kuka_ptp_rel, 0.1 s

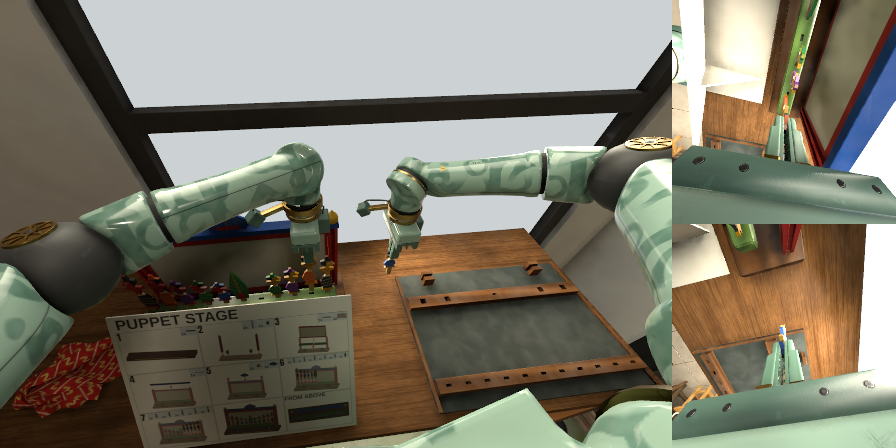R joints 89 51 -108 98 -119 83 -55, 456 -286 193, 1 0 -100, 98 -18 1, 4. L joints 82 -5 -87 67 115 -109 5, 456 -77 257, -1 0 -100, 98 -19 -1, 4. Torso joints 482. Base. Camera 106 -25 684, 69 -22 -69, -31 -95 0

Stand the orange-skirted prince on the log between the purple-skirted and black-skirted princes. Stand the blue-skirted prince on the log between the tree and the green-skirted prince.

R: GRIP(0.0)
L: PTP_REL {A1 -0.64, A2 -0.08, A3 -0.16, A4 -0.36, A5 -0.81, A6 0.58, A7 -0.51}
L: GRIP(0.0)
